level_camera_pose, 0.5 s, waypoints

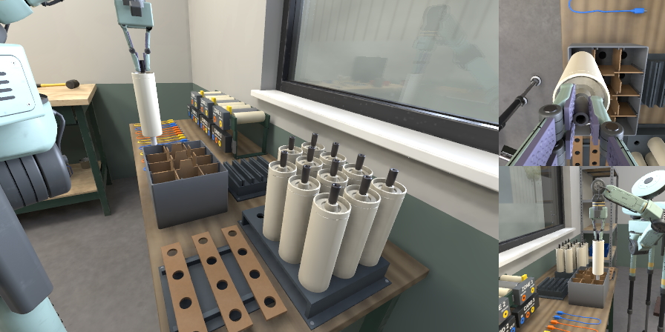R -303 49 724, 0 100 0, 90 -1 44, 13. Base. Camera 403, 2 44 90, 100 -5 0
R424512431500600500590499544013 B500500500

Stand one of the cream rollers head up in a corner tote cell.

R425533431499600500590501544000
